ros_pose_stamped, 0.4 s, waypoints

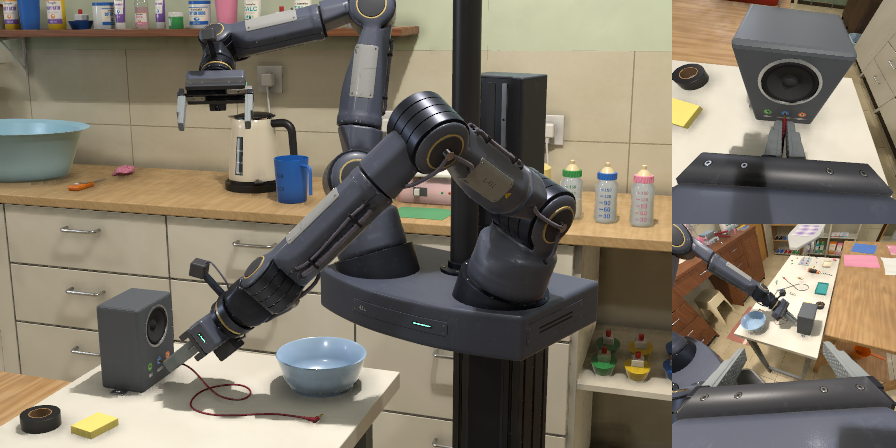R 295 -330 1186, 57 58 -58, 71 -70 0, 110. L 573 -117 859, 29 -71 -64, -93 -38 1, 6. Camera 1403 1009 1404, -71 -67 -23, -68 73 -2
right_pose: {position: {x: 0.2949, y: -0.3303, z: 1.1865}, orientation: {x: -0.821, y: -0.343, z: -0.420, w: 0.179}}
right_gripper: {position: 0.1100}
left_pose: {position: {x: 0.5731, y: -0.1166, z: 0.8591}, orientation: {x: 0.752, y: -0.503, z: 0.351, w: 0.240}}
left_gripper: {position: 0.0056}

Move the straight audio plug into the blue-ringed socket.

right_pose: {position: {x: 0.2953, y: -0.3301, z: 1.1863}, orientation: {x: -0.821, y: -0.343, z: -0.420, w: 0.179}}
left_pose: {position: {x: 0.5770, y: -0.1277, z: 0.8603}, orientation: {x: 0.752, y: -0.503, z: 0.352, w: 0.241}}
left_gripper: {position: 0.0000}
